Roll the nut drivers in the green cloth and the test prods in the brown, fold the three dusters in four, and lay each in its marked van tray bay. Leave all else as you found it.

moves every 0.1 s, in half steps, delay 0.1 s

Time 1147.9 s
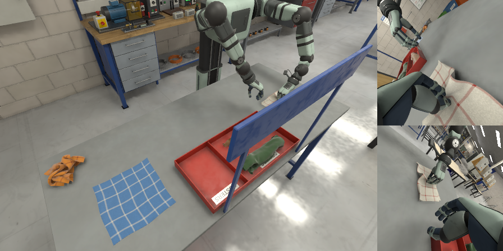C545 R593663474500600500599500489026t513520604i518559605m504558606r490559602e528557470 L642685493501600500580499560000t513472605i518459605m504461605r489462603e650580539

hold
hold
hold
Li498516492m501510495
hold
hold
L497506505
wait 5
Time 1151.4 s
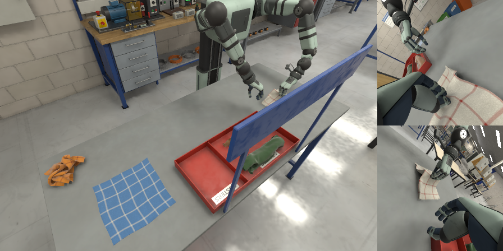C545 R593663474500600500599500489026t513520604i518559605m504558606r490559602e528557471 L642674494500600500580500560000t513471605i518459605m504460606r489462603e649570539

L499470503
L499470503
L501470502
L501470502
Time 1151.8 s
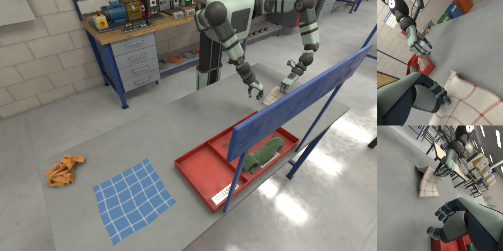C545 R593663474500600500599500489026t513520604i518559605m504558606r490559602e528557471 L642669494500600500580500560000t513471605i518459605m504460606r489462603e648566540

L501470502
L499470503
L500470500500498500500
L501472502500496500500
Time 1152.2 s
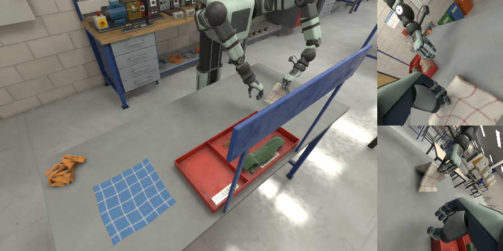C545 R593663474500600500599500489026t513520604i518559605m504558606r490559602e528557471 L642662494500600500580500561000t513471605i518459605m504460606r489462603e647560541

L499472503500494500500
L499472503500492500500
L499474503500492500500
L501474502500494500500
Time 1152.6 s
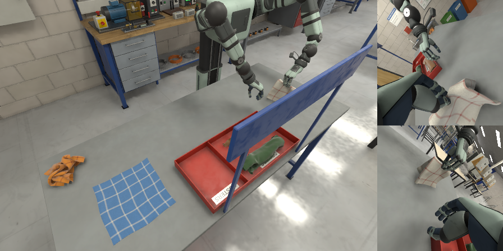C545 R593663474500600500599500489026t513520604i518559605m504558606r490559602e528557471 L642656494500600500576499564000t513471605i518459605m504460606r489462603e646555543

L499472503501494502500
L499472503501492502500
L501474502500492500500
hold
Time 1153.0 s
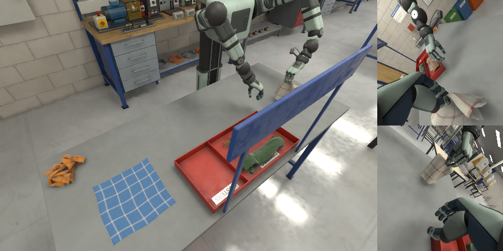C545 R593663474500600500599500489026t513520604i518559605m504558606r490559602e528557471 L642651493500600501573500569000t513471605i518459605m504460606r489462603e645550545

L499494503
hold
hold
hold
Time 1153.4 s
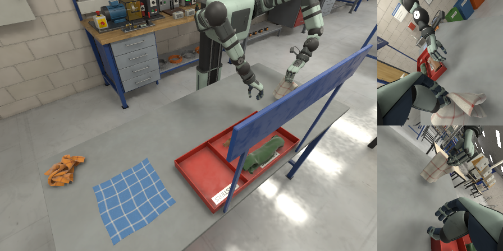C545 R593663474500600500599500489026t513520604i518559605m504558606r490559602e528557471 L642650493500600501572500569000t513471605i518459605m504460606r489462603e644549546

hold
hold
hold
hold
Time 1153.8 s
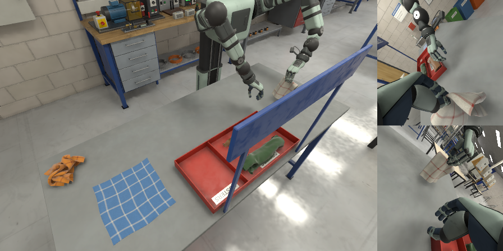C545 R593663474500600500599500489026t513520604i518559605m504558606r490559602e528557471 L642650493500600501572500569000t513471605i518459605m504460606r489462603e644549546

hold
hold
hold
hold
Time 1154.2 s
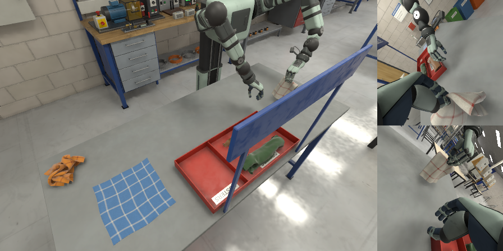C545 R593663474500600500599500489026t513520604i518559605m504558606r490559602e528557471 L642650493500600501572500569000t513471605i518459605m504460606r489462603e644549546

hold
hold
hold
hold
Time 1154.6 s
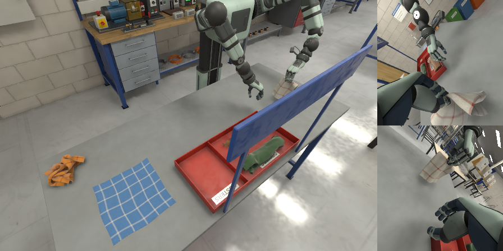C545 R593663474500600500599500489026t513520604i518559605m504558606r490559602e528557471 L642650493500600501572500569000t513471605i518459605m504460606r489462603e644549546

hold
hold
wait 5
R487488498500510500500 L507490502498488501500
R473480494500520500500 L513482500498476501500
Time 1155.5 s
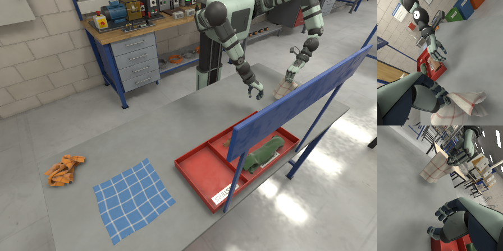C545 R592663474500600500599500488026t513520604i518559605m504558606r490559602e528557471 L642650493500600501571500570000t513471605i518459605m504460606r489462603e644549546

R468476493500524500500 L515480499500474500500
R468474493500524500500 L515480499500474500500
R468476492498522501500 L515480499499472498500
R468476493500522500500 L516480497499472498500
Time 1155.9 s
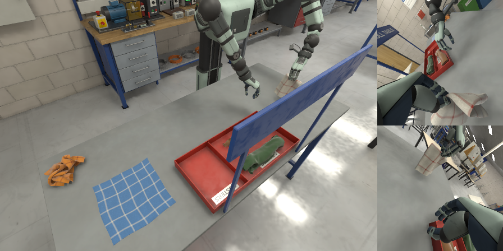C545 R586658472500600500596500471026t513520604i518559605m504558606r490559602e521553472 L646645493500600500556500583000t512471605i518459605m504460606r489462603e644545548

R468476493500522500500 L516480497500472500500
R468476492500524500500 L515482499500472500500
R470476491498524501500 L515480499500474500500
R470476493498522501500e477482514 L515480499498474501500
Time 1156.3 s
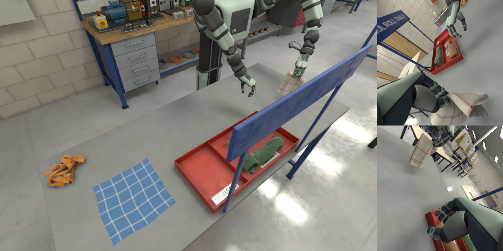C545 R578653469500600500588500453026t513520604i518559605m504558606r490559602e514547476 L649641492500600500535500594000t512471605i518459605m504460607r489462603e641539551

R479484494500518500500e482490508 L518486498496474499500
R485490494500514500500 L523490499496474499500
R488494495500512500500 L527492498496474499500
R490494495500512500500 L527492498496474499500t504471486
